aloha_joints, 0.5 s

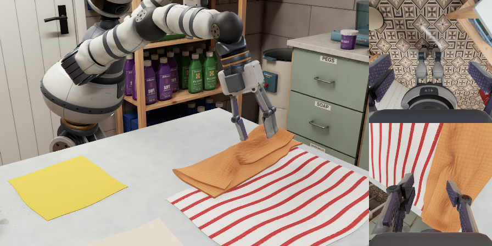R joints 144 13 -54 42 44 -70 65, 559 -521 86, 32 -17 -93, -88 31 -36, 56. L joints 157 7 85 75 -45 -102 71, 344 -8 196, 0 0 -100, 0 -100 0, 120. Torso joints 389. Camera 543 -1384 451, -15 91 -38, 99 16 -1
[2.743, 0.130, 1.485, 1.317, -0.788, -1.786, 1.242, 1.00, 2.511, 0.226, -0.946, 0.736, 0.764, -1.219, 1.126, 0.47, 0.389]

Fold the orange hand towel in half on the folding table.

[2.738, 0.131, 1.483, 1.320, -0.789, -1.783, 1.241, 1.00, 2.469, 0.280, -1.082, 0.693, 0.864, -1.275, 1.687, 0.47, 0.390]
